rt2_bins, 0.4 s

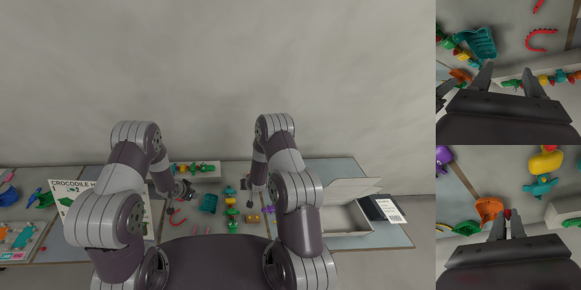R 426 -171 92, 41 -1 -91, 4 100 0, 15. L 385 113 131, 35 -24 -91, 57 82 1, 63. Base. Head -2 49. Camera 21 -3 892, 65 -3 -76, -4 -100 0

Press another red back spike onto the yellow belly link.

0 120 184 107 127 128 133 255 128 129 128 128 128 128 83 128 128 128 128 128
